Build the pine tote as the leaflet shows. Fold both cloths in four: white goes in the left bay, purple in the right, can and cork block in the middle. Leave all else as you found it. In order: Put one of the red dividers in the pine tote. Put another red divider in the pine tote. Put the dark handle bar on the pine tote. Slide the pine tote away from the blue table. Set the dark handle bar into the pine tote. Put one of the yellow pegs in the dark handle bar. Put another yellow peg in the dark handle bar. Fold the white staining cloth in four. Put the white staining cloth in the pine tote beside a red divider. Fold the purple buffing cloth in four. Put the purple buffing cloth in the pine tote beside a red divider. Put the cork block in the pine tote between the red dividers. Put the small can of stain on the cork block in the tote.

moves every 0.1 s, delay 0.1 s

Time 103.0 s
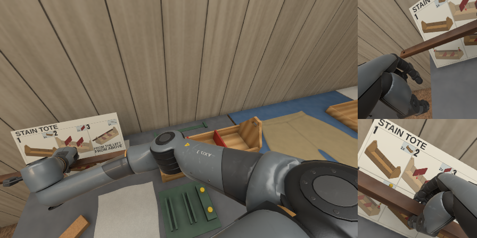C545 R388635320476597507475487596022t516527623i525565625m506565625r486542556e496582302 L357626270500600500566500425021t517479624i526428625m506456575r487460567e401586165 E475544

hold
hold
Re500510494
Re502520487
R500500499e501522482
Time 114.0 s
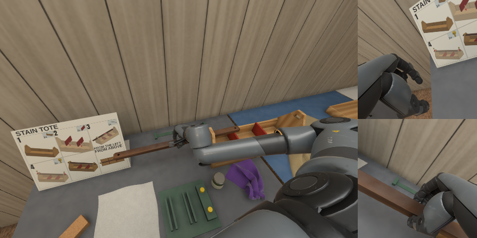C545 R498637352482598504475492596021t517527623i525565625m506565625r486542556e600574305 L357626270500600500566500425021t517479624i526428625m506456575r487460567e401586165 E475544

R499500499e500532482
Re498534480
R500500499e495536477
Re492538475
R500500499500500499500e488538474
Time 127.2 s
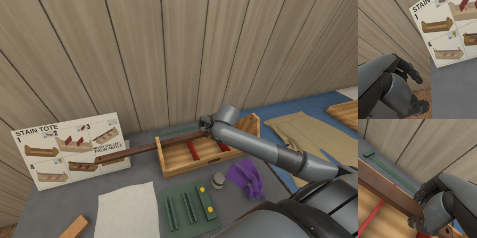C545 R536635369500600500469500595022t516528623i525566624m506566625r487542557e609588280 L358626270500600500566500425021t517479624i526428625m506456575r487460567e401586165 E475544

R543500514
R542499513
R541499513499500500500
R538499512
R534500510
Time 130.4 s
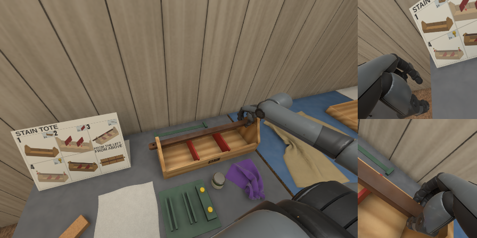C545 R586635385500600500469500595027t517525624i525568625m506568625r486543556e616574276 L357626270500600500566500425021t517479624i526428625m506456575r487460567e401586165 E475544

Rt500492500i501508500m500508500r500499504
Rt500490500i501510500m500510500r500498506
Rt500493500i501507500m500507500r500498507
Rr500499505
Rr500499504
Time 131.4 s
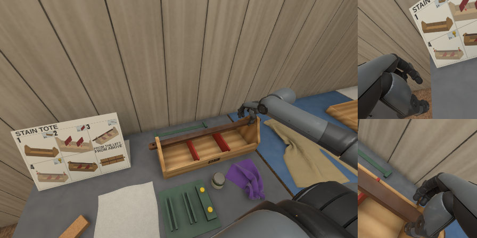C545 R587625385500600501470500596046t517515624i526578625m506578625r487540567e618571275 L358626270500600500566500425021t517479624i526428625m506456575r487460567e401586165 E475544

R540479495502514500500
R549492494503517500500
R552506493503518499500
R550517492503519499500
R547524492503519499500
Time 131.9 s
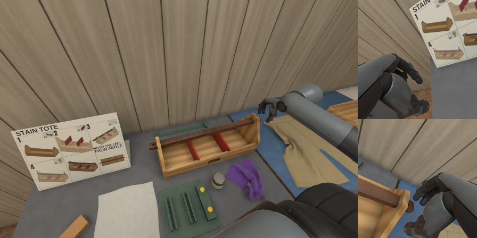C545 R612623382501600505501495600046t517515624i526578625m506578625r487540567e619574266 L357626270500600500566500425021t517479624i526428625m506456575r487460567e400586165 E475544

R545529492503518499500
R545531492503518498500
R544532492503519498500e494518495
R543532492503519499500e492519498
R543532492503518499500
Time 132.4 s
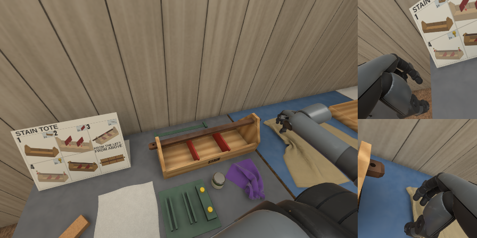C545 R637640378504600509535490593046t517515624i526578625m506578625r487540567e616583262 L357626270500600500566500425021t517479624i526428625m506456575r487460567e400586165 E475544

R542533492503518499500
R542534492503518499500
R534535494503515499500
R519537496501508499500
R506529499500503499500
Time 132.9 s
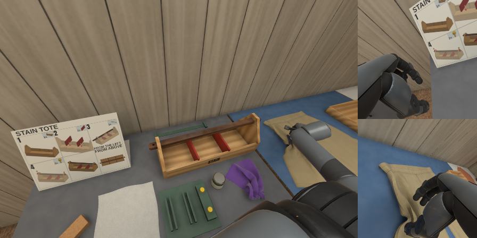C545 R656659375507599511559487580046t517515624i526578625m506578625r487540567e609595266 L357626270500600500566500425021t517479624i526428625m506456575r487460567e400586165 E475544

R501513500
hold
hold
hold
hold
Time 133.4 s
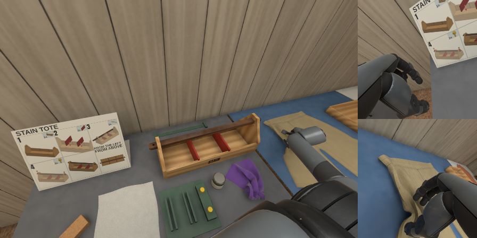C545 R656662375508599511559486579046t517515624i526578625m506578625r487540567e607597268 L358626270500600500566500425021t517479624i526428625m506456575r487460567e401586165 E475544

R504506511499503501500
R508512521498505502500
R508515526498505502500
R507516523498505501500
R505515514498504500500
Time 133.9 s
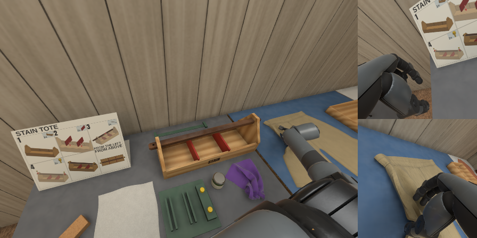C545 R659669384506600507566491575046t517515624i526578625m506578625r487540567e600597285 L357626270500600500566500425021t517479624i526428625m506456575r487460567e401586165 E475544

R502513505
R500514500
R500513499
R500509500
hold
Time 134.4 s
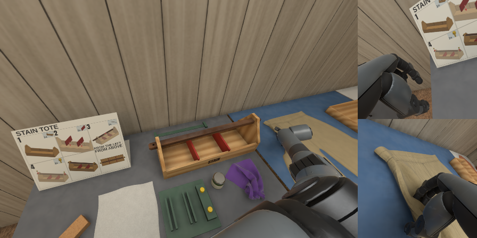C545 R660675386506600507567491574047t517515624i526578625m506578625r487540567e594597295 L358626270500600500566500425021t517479624i526428625m506456575r487460567e401586165 E475544

Rt500501500
hold
Rt500503500i500497500m500497500
Rt500505500i500495500m500494500
hold
Rt500505500i500495500m500494500
Rt501505500i500495500m500494500
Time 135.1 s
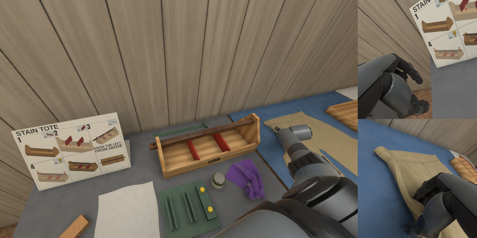C545 R660675386506600506567491574040t516517624i526574625m506572625r487540567e594596295 L358626270500600500566500425021t517479624i526428625m506456575r487460567e401586165 E475544

Ri500495500m500494500
Rt501506500i500495500m500494500
Rt500506500i500495500m500494500
Rt500506500i500495500m500494500
Rt500507500i499495500m500494500
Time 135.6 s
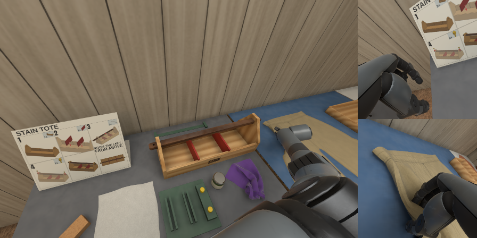C545 R660675386506600506567491574028t516520624i525566625m506563625r487540567e594596295 L358626270500600500566500425021t517479624i526428625m506456575r487460567e401586165 E475544

Rt501507500i499495500m500494500
Rt501508500i499494500m500494500
Rt501508499i499494499m500494499
Rt500508499i499494499m500493499
Rt500507500i499495500m500494500
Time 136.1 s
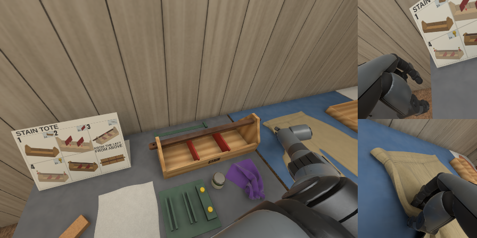C545 R660675386506600506567491574011t517529624i524558625m506554625r487540567e594597295 L358626270500600500566500425021t517479624i526428625m506456575r487460567e401586165 E475544

Rt500506500i500496500m500495500
Rt500506500i500495500m500496500
Rt500508499i499494499
Rt501504499i499494499m500498499
R500503499500500501500t501508498i500497499m500495498
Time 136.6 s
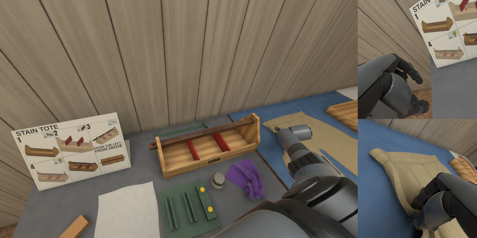C545 R660675386507600507567491574002t516533625i524552625m506550626r487540567e594597295 L358626270500600500566500425021t517479624i526428625m506456575r487460567e401586165 E475544

Rt502514496i500495498m500493496r500500498
Rt502519494i499493497m500491495r500500497
Rt502519494m500491495r500500497
Rr500500497
R499502499r500500497
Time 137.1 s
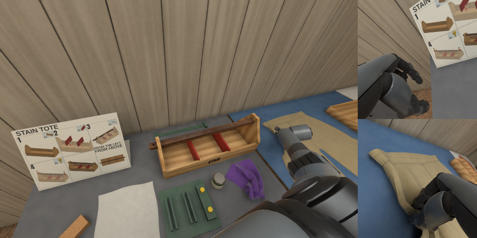C545 R660675386506600507567491574000t516534624i524551625m506550626r487540564e594596296 L358626270500600500566500425021t517479624i526428625m506456575r487460567e401586165 E475544

R496500499r500500497
R494497499r500500497
R493494499r500500497
R493493499
R495495499r500501498
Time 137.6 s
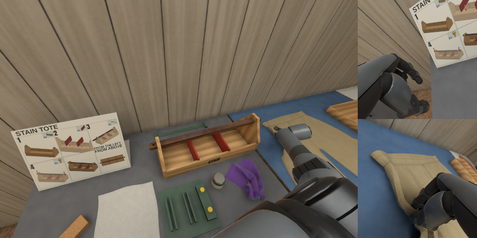C545 R657673386506600507567491574000t516535624i524551625m506550626r487540559e597598289 L357626270500600500566500425021t517479624i526428625m506456575r487460567e400586165 E475544

hold
Rr500501499
Rr500501499
R499500501r500502499
R492500501501498502500
R483501501503497504500
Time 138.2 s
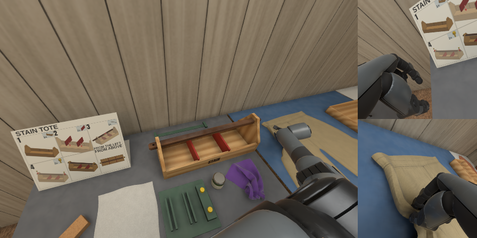C545 R656672386505600507566491574000t516535624i524551625m506550626r486543556e598598288 L357626270500600500566500425021t517479624i526428625m506456575r487460567e400586165 E475544

R479502501503496505500
R479503501503496506500
R479503501504496506500
R480502501503496505500
R487501501502498503500
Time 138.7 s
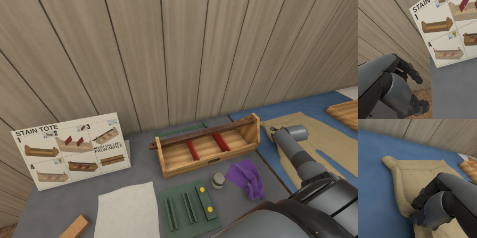C545 R645673386495599513562492578000t516535624i524551625m506550626r486543556e599601281 L357626270500600500566500425021t517479624i526428625m506456575r487460567e400586165 E475544

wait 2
L500500500
Rt502516495
Rt502508497i500501499m500500498r500499502
R500499500t501493500i501515502m500516500r500497506
R500498500t501482500i502521501m500522500r500499506
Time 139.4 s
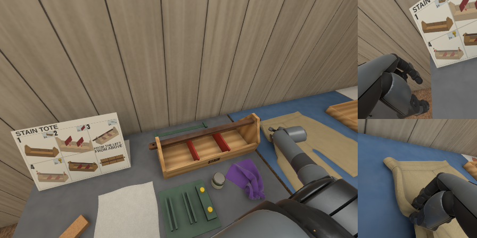C545 R643673387493599514561493579001t517535624i524554625m506552625r487542558e599601280 L357626270500600500566500425021t517479624i526428625m506456575r487460567e401586165 E475544

R500497500t500479500i502523500m500524500r500498507
Rt500486499i501514498r500499505
R500497500t500495499m500507499
R500491500t500499500i500502500
R500484499500499500500
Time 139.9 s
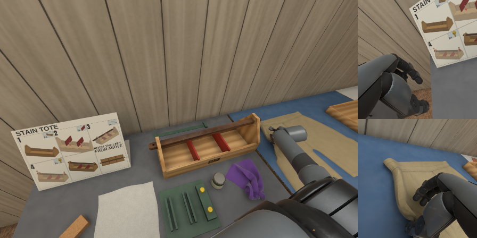C545 R643671387493599514561493579046t517516623i526578624m506578625r487540566e600601279 L357626270500600500566500425021t517479624i526428625m506456575r487460567e401586165 E475544

R496479492499496499500
R491476483499492498500e520488469
R487478473499488497500
R483481466498485496500
R481482463498484496500
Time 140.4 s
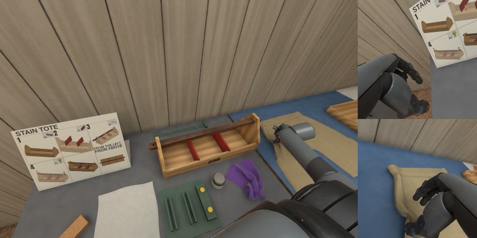C545 R639660378496599512549491586047t517515624i526578625m506578624r487540566e610595262 L357626270500600500566500425021t517479624i526428625m506456575r487460567e401586165 E475544

R481482463498483496500
R481483463498483496500
R482485465498484496500
R489491478499490498500
hold
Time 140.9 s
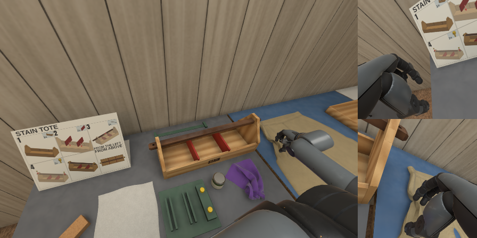C545 R629651359502600509522491597046t517515624i526578625m506578624r487540566e616583243 L357626270500600500566500425021t517479624i526428625m506456575r487460567e401586165 E475544

R500500500499499500500
hold
hold
R500496499e501494501 L500496499e499495500
R500489499e501487501 L500489499e499488500
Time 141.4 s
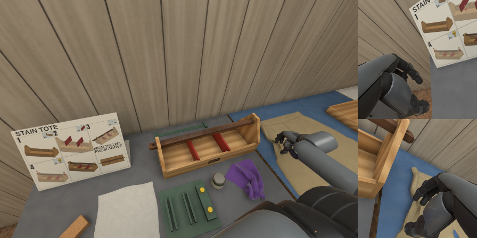C545 R629651358502600508520491598046t517515624i526578625m506578624r487540566e616582243 L357626270500600500566500425021t517479624i526428625m506456575r487460567e400586165 E475544

R500482500e500481500 L500482500e499482500
R500477500e501478500 L500477500e499479500
R500476500e501477499 L500475500e499479500
R500478500e500479500 L500478500e499480501
R500478501e500480500 L500478500e499479501
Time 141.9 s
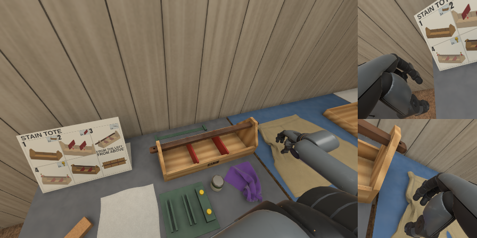C545 R629649358502600508520491598046t517515624i526578625m506578624r487540566e617580243 L357624270500600500566500425021t517479624i526428625m506456575r487460567e400584165 E475544

R500481501e500481500 L500481500e500480500
R500482500e500481500 L500482500e500481500
R500481500e500481500 L500481500e500481500
R500480500e500481500 L500480500e500481500
R500481500e500481500 L500482500e500481500
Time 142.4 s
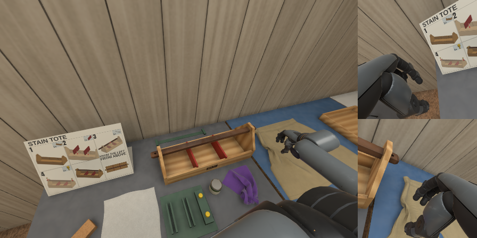C545 R629649358502600508520491598046t517515624i526578625m506578624r487540566e617580243 L357624270500600500566500425021t517479624i526428625m506456575r487460567e400584165 E475544

R500482500e500481500 L500482500e500481500
R500485500e499483500 L500485500e501482500
R500491500e498488501 L500491500e501486500
Le501494500
hold
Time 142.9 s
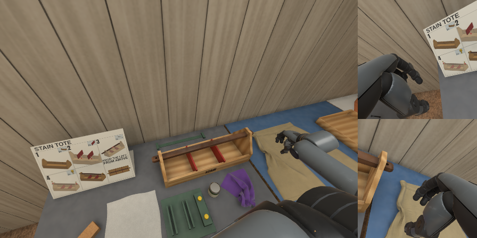C545 R629651358502600509520491598046t517515624i526578625m506578624r487540566e616582243 L357626270500600500566500425021t517479624i526428625m506456575r487460567e400586165 E475544

hold
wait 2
Rt500499500i500501500m500499500
Rt500493501i501508501m500490497
Rt500483501i502517501m500473479
Rt500477499i502521499m500468461
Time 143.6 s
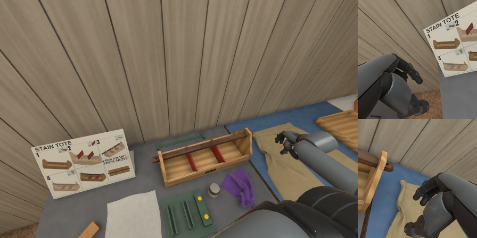C545 R629651358502600509520491598050t517511624i527584626m506571622r487540566e616582243 L358626270500600500566500425021t517479624i526428625m506456575r487460567e400586165 E475544

Rt500480497i502518497m500479462
Ri501510498m500493477
Rm500499489
Rm500500494
hold
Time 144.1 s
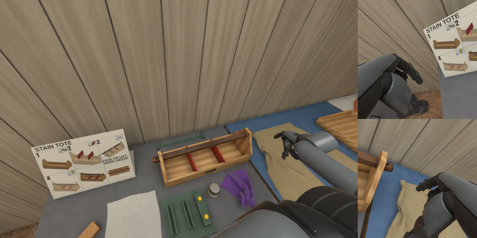C545 R629651358502600509520491598070t517488622i529606624m506544578r487540566e616582243 L358626270500600500566500425021t517479624i526428625m506456575r487460567e400586165 E475544

hold
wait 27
E499502
E490519
E476545
E463569
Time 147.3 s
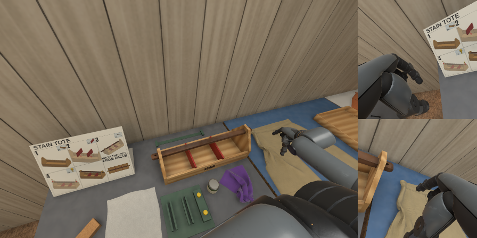C549 R624650363502600509517491598070t517488622i529605624m506544575r487540566e616580248 L356625265500600500569500427021t517479624i526428625m506456575r487460567e403584162 E473548

E460575
E469558
hold
hold
hold
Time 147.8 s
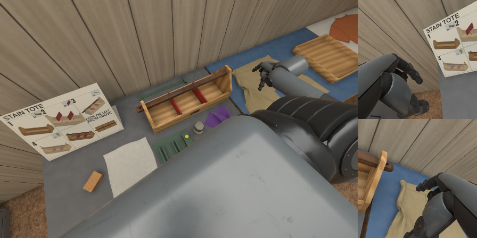C565 R604644384500600509503491600070t517488622i529605624m506544575r487540566e612575269 L352619249500600500579500438021t517479624i526428625m506456575r487460567e413579153 E464564

hold
hold
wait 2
R479502491t500504501i500499500 L515510510500504500500
R459504482t500513502i499494501 L531520521500508500500
R451504479t500518502i499489501 L537523525500509500500
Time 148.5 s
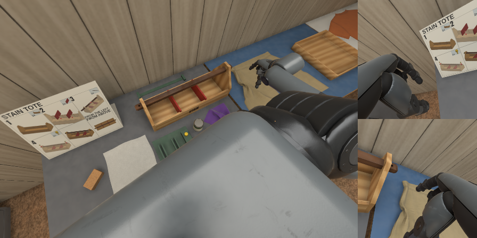C565 R595645380500600509502491600064t517492623i529603624m506544575r487540566e610579265 L359624253500600500575500434021t517479624i526428625m506456575r487460567e414581154 E464564

R451504479t500515501i499486501 L537524525500509500500
R451505478t500512500i499488500 L538523526500509500500
R452506478t500512500i499489500 L538523525500509500500
R453507477500499500500i499489500 L539522524501509500500
R454509475500498500500i499488500 L539520523501509499500
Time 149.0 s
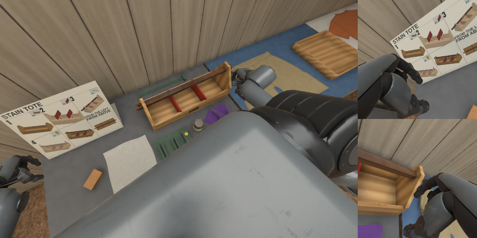C565 R569648368501600509502491600032t517514624i527582625m506544575r487540566e602590256 L380636267499600500563500422021t517479624i526428625m506456575r487460567e415588159 E464564

R457512472500497500500i499490500e486512485 L540519522500509499500
R459516470499497500500i500495500 L541519522500509500500
R463519468499496501500t500501500i500497500 L542518521501509500500
R465520466499495501500t500503500 L543517521501509499500
R466521465499495500500t500500499 L544516520500509499500
